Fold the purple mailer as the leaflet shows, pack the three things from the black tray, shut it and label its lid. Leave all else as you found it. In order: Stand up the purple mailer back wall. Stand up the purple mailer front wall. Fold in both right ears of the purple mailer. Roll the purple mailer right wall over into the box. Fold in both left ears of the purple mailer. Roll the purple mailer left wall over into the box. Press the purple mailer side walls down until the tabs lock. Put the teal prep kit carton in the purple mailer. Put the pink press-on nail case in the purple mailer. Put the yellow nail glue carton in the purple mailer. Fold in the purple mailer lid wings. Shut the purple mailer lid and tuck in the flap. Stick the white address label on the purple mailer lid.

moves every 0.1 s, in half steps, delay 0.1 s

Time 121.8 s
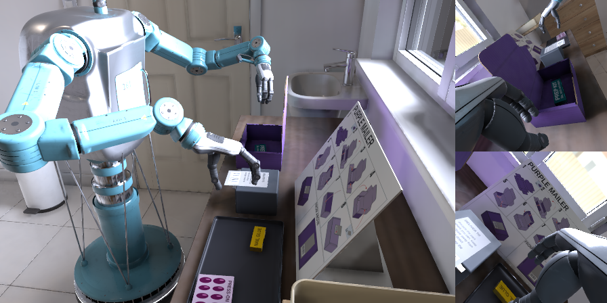C527 R499613424523597490597476491073t515503624i522591626m504591625e398568400 L529614574489597478469518593030t515476625i521431626m504430626e464588629

R472514368505502519500t500497500i500503500m500504500
R474522372508502519500i500503500
R476528381508502516500t500497500i500503500m500503500
R475532388507502513500i500503500m500503500
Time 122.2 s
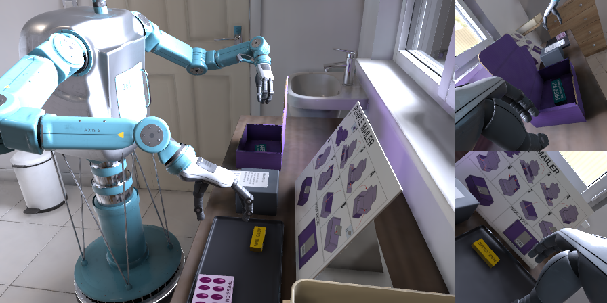C527 R492616396509599494599490489081t515499624i522594626m504595625e392559398 L529614574489597478468518593030t515476625i521431626m504430626e464588629

R478538397507502510500t500498500
R481540407507502508500
R488528443504500505500
hold
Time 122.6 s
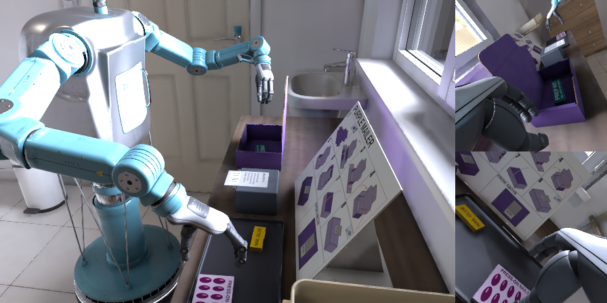C527 R487623374501600500599499487086t515496624i522597626m504597625e396563398 L529614574489597478469517593030t515476625i521431626m504430626e464588629

hold
hold
hold
hold
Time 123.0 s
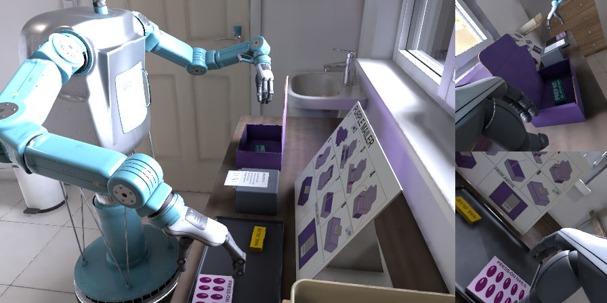C527 R486624371500600500599500488086t515496624i522597626m504598625e397564399 L529614574489597478469517593030t515476625i521431626m504430626e464588629

R514524498t501503500i499499500m500499500
R530548497t501507501i499496501m500497500
R534556498t500502500i500499500m500499500
R527546498t500499500i500499500m500499500
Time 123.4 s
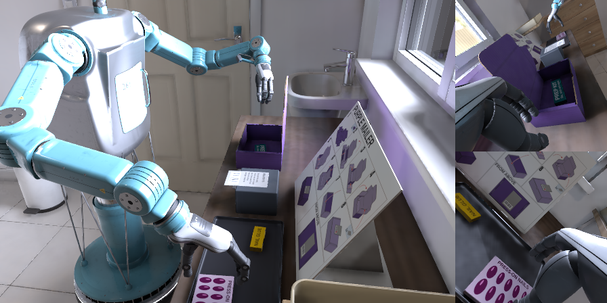C527 R489629371500600500599500488082t515499625i521596626m504597625e401568400 L529614574489597478469517593030t515476625i521431626m504430626e464588629

R514538498
R506532499
R503528500
R503522500
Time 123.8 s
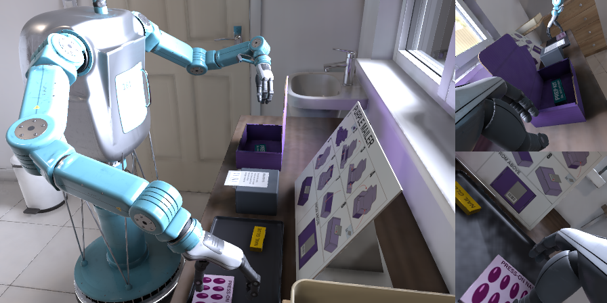C527 R493638371500600500599500488082t515499625i521595626m504596625e407574403 L529614574489597478469517593030t515476625i521431626m504430626e464588629

R506512499
R511504499
R514504498
R516504499
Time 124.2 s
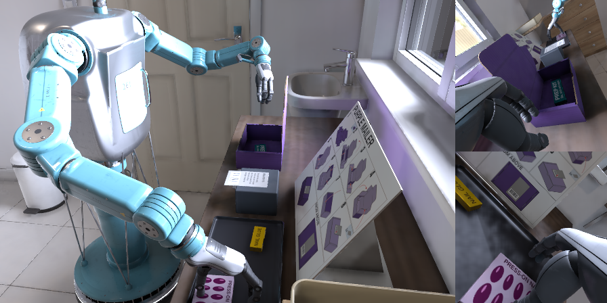C527 R494641371500600500599500488084t515496624i521595626m504596625e409576404 L529614574489597478469517593030t515476625i521431626m504430626e464588629

R516502499t500503500
R514502498t500504500
R514502498t500504500
R514500498t500504501
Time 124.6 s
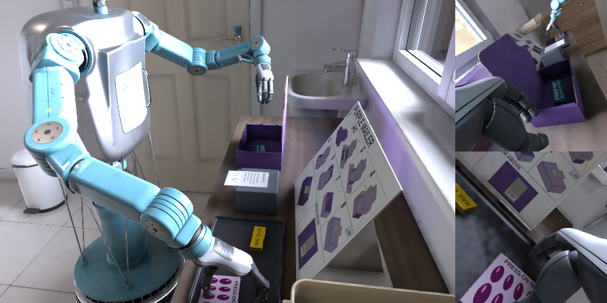C527 R497641370500600500599500488084t515496624i521595626m504596625e413576406 L529614574489597478469517593030t515476625i521431626m504430626e464588629

R510492497
R503480500t500503501
R492470501t501500500
R482466501t500499500
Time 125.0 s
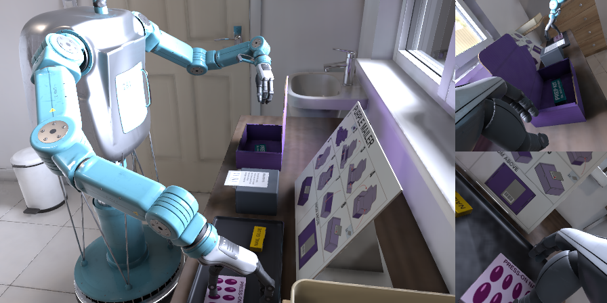C527 R499639370500600500599500488081t515500625i521595626m504596625e415576406 L529614574489597478469517593030t515476625i521431626m504430626e464588629

R469460501t500498500
R461458505
R471472505
Re486484492
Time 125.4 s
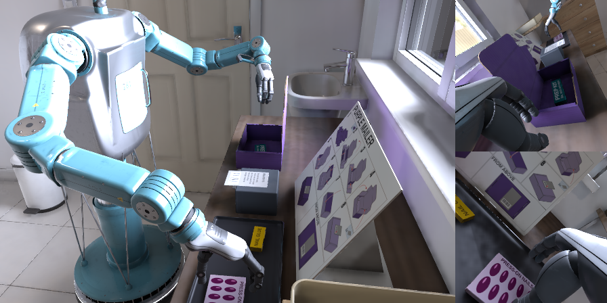C527 R493631371500600499599500488082t515498625i521595626m504596625e405571402 L529614574489597478469517593030t515476625i521431626m504430626e464588629

hold
hold
hold
hold
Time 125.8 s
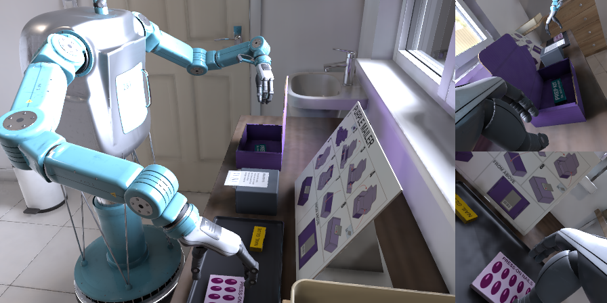C527 R492630371500600500599500488082t515498625i521595626m504596625e404569401 L529614574489597478469517593030t515476625i521431626m504430626e464589630

hold
R503524500500502500500
R506544499
R506548499500502500500t500503500i500499500m500498500
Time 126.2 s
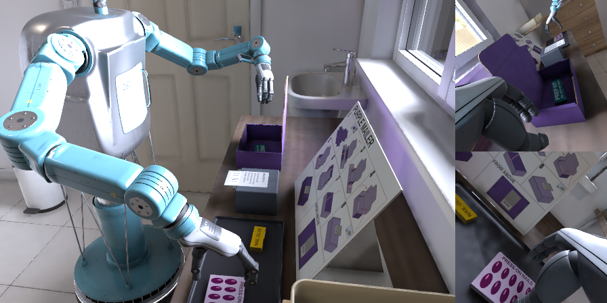C527 R492631371500600500599500487082t515498625i521595626m504596625e404570401 L529614574489597478469517593030t515476625i521431626m504430626e464589629

R503540500500502500500t500501500i500500499m500499500
R500532500t500503500i500499500m500498500
R500526500t500499500i500501500m500501500
R500520500
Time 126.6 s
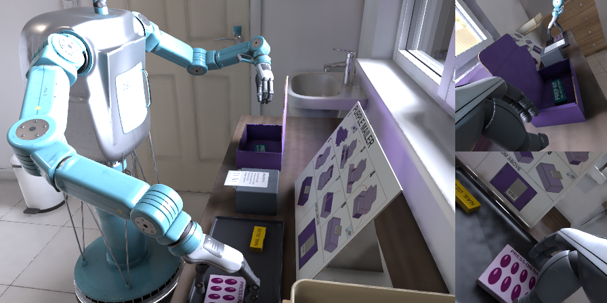C527 R493640371500600500599500486080t515500625i521594625m504594625e407574403 L529614574489597478469517593030t515476625i521431626m504430626e464589630

R500514500m500501500
R500508500
hold
hold
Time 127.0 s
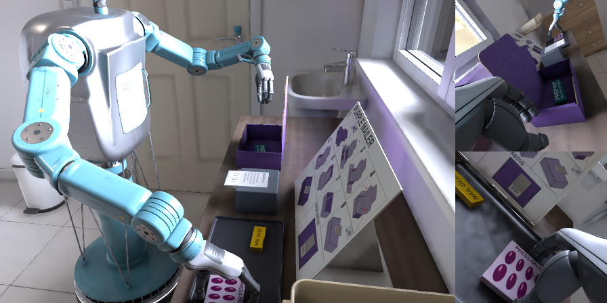C527 R493643371500600500599500486081t515499625i521595626m504595625e408576404 L529614574489597478469517593030t515476625i521431626m504430626e464589630

Rt500501500i500498500m500497500
Rt500503500i500496500m500495500
Ri500496500m500495500
Rt500503500i500496500m500495500
Rt500503500i500496500m500495500
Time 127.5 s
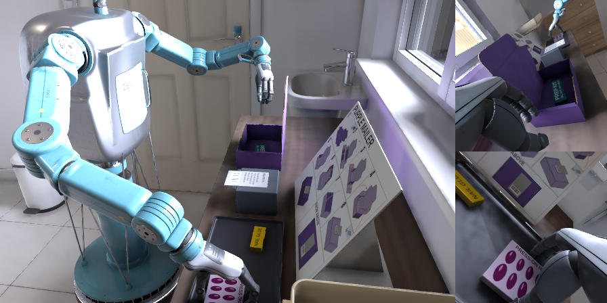C527 R493643371500600500599500486075t515501625i521592626m504591625e408576404 L529614574489597478469517593030t515476625i521431626m504430626e464589629

Rt500498500i500496500m500499500
Ri500496500m500501500
Rt500503500i500499500m500499500
Rt500511500i500497500m500497500
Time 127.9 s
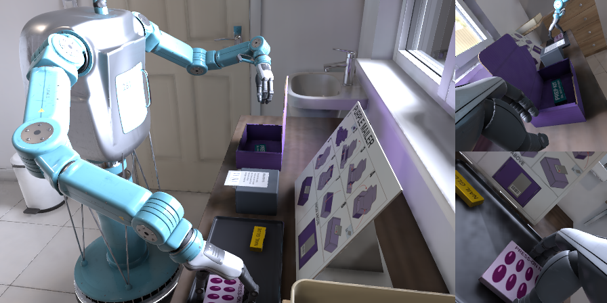C527 R493643371500600500599500486074t515499625i521588625m504589625e408576404 L529614574489597478469517593030t515476625i521431626m504430626e464589629

Rt500516500i500494500m500495499
Rt500513500i500493500
Rt500513500i500491500m500493499
Rt501513500m500493500
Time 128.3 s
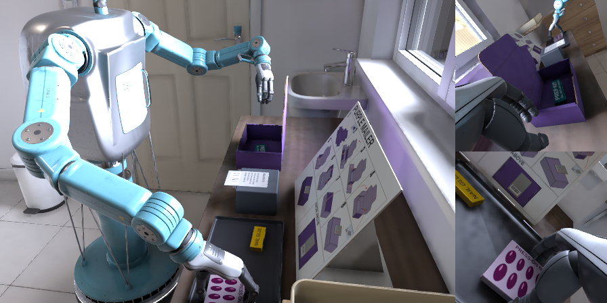C527 R493643371500600500599500486071t515503625i521588625m504589625e408576404 L529614574489597478469517593030t515476625i521431626m504430626e464589629

hold
Rm500494500
R500498500
R500482500
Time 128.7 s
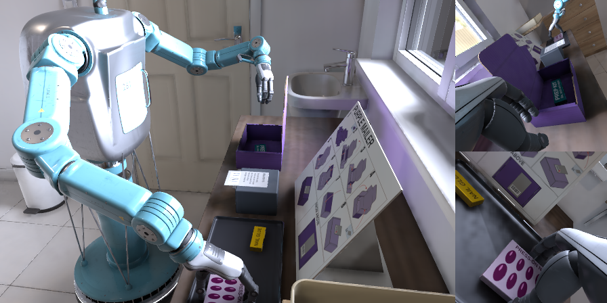C527 R493643371500600500599500486070t516503625i521588625m504588625e408576404 L529614574489597478469517593030t515476625i521431626m504430626e464589629

R500462503
R501440511498500499500
R505426526497500498500
R509414557496498495500
